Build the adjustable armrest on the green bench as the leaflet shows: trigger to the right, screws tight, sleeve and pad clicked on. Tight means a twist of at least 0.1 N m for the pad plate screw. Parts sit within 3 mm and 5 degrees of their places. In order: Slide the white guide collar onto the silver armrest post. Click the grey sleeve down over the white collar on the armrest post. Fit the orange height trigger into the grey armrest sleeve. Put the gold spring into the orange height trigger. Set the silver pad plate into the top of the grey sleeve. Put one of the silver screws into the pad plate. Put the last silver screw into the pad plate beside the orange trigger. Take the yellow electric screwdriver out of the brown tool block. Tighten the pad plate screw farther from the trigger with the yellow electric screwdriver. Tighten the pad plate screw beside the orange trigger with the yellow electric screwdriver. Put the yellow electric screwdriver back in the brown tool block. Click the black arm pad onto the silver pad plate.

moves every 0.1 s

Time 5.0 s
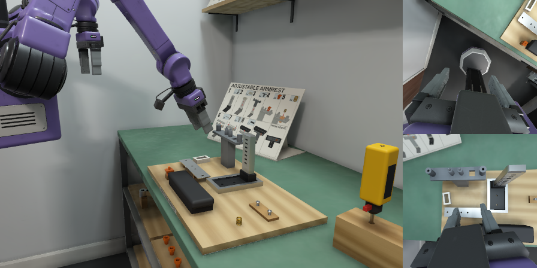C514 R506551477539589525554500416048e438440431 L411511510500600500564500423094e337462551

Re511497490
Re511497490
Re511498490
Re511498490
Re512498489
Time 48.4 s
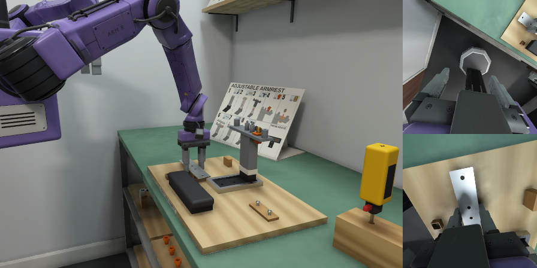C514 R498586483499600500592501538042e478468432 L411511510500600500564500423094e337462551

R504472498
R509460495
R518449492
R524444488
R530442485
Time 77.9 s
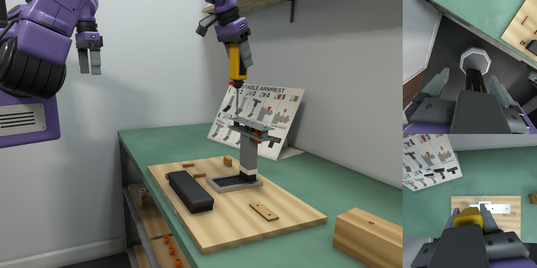C514 R535503481535591524553502415046e454438414 L410510510500600500564500423094e337462551

hold
hold
hold
R501507498
hold
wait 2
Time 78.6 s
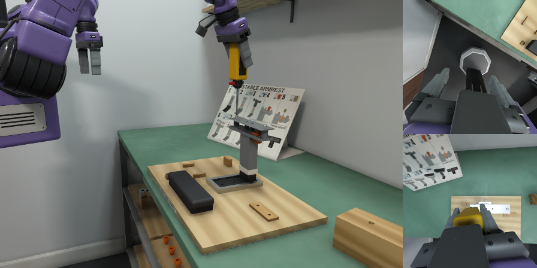C514 R535503481535591524554502416046e454438414 L410510510500600500564500423094e337462551

R502507498
hold
hold
R502507499
hold
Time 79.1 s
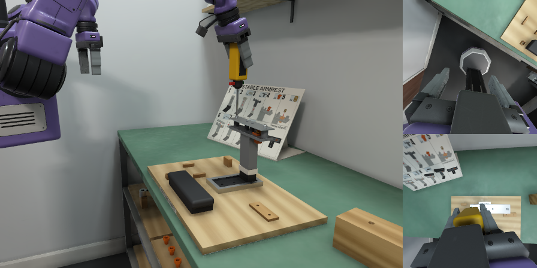C514 R535503481535591524554502416046e454438414 L410510510500600500564500423094e337462551

hold
R501507498
R501507498
hold
hold
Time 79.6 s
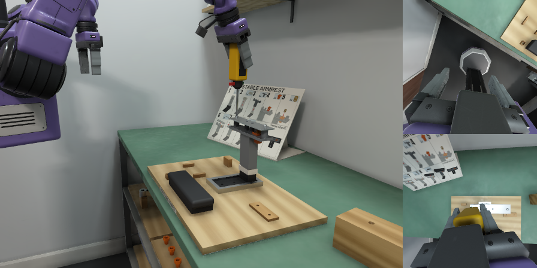C514 R535503481535591524554502416046e454438414 L410510510500600500564500423094e337462551

hold
R502507499
hold
hold
hold
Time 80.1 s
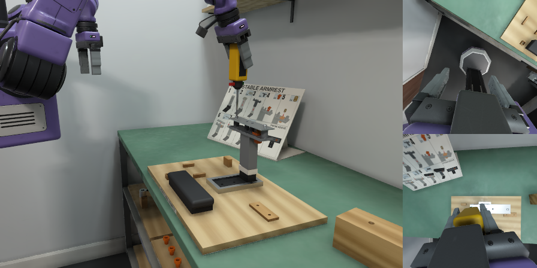C514 R535503481535591524554502416046e454438414 L410510510500600500564500423094e337462551

hold
hold
hold
hold
hold
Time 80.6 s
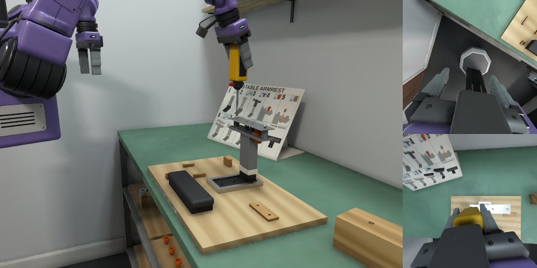C514 R535503481534591524554502416046e454438414 L410510510500600500564500423094e337462551

hold
hold
hold
hold
hold
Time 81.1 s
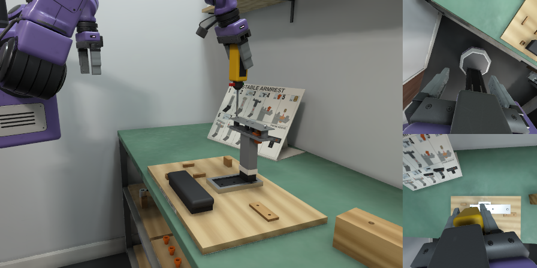C514 R535504481534591524554501416046e454438414 L410510510500600500564500423094e337462551

hold
hold
hold
hold
hold
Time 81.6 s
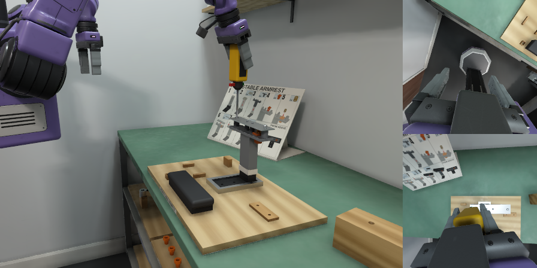C514 R535504481534591523554501416046e454438414 L410510510500600500564500423094e337462551

hold
hold
hold
hold
hold
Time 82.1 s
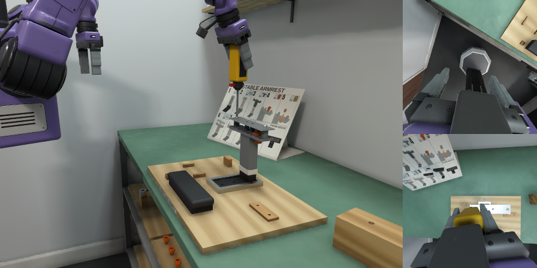C514 R535504481534591523554501416046e454438414 L410510510500600500564500423094e337462551

hold
hold
hold
hold
hold
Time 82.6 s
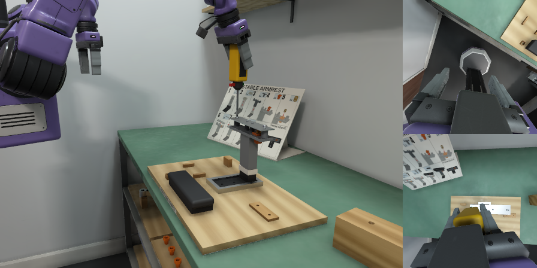C514 R535504481535591524555501416046e454438414 L410510510500600500564500423094e337462551

hold
hold
hold
hold
R501501499
R500499500
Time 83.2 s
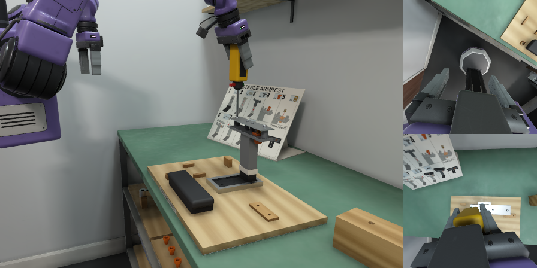C514 R535504481534591524555501417046e454438414 L410511510500600500564500423094e337462551

R500498501499498500500
R499497501499494500500
R499494501499494500500
R499491500
R499491499
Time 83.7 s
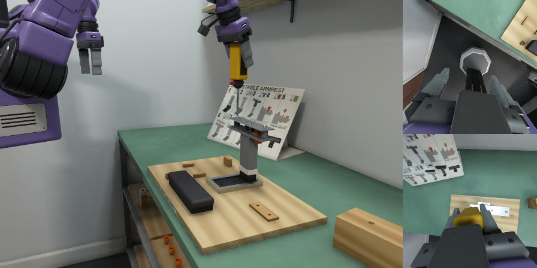C514 R535502481533591525560500420046e455439413 L411510510500600500564500423094e337462551

hold
hold
hold
R500493500
R500486499
R502475492
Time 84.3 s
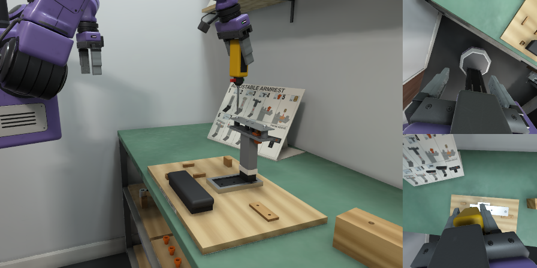C514 R535500481533591525560500420046e455438412 L411511510500600500564500423094e337462551

R506468483
R514469468
R520477454
R524489445
R525499441e511502462
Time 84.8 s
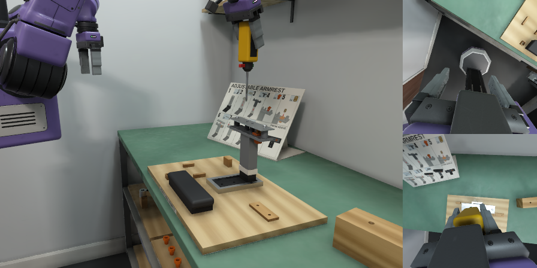C514 R541489468533591525560500420046e456437404 L411511510500600500564500423094e337462551

R524509443e511504463
R522518448500500501500e511506467
R516525461
R509527476
R504520489
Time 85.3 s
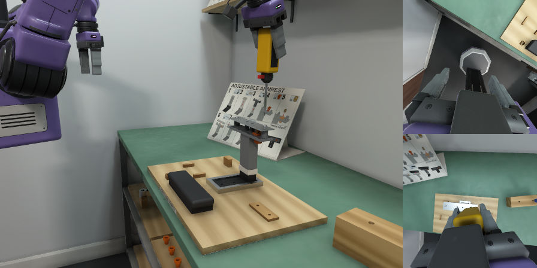C514 R550497448532591525560501420046e460439391 L411510510500600500564500423094e337462551

hold
R499501499
hold
hold
hold
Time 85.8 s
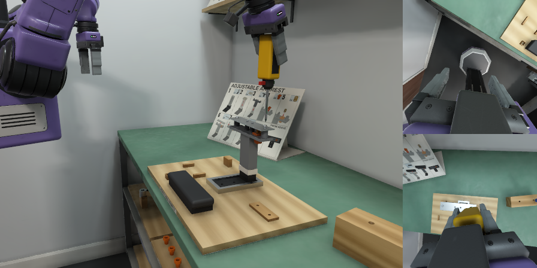C514 R550500447532591525560501420046e461439391 L411511510500600500564500423094e337462551

hold
R498502500
R497504499500500499500
R498506499
R499506499
R499506500
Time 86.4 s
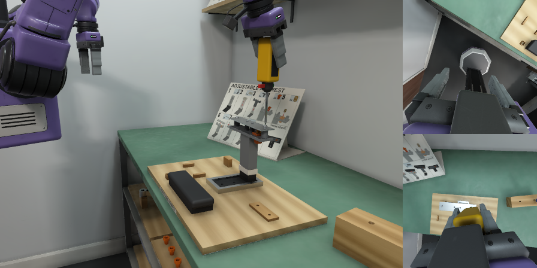C514 R550502447533591525560500420046e460439390 L411511510500600500564500423094e337462551

R499506500
R499505501
R500506502
R500506503
R500507503
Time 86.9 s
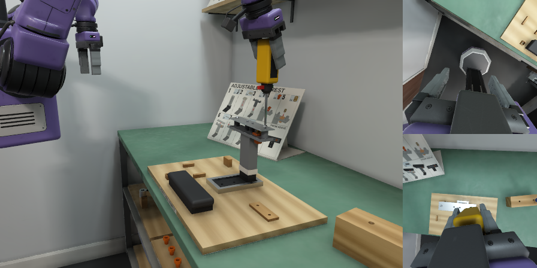C514 R549503447534591524560499420046e460439391 L410510510500600500564500423094e337462551

hold
hold
hold
hold
R501507502
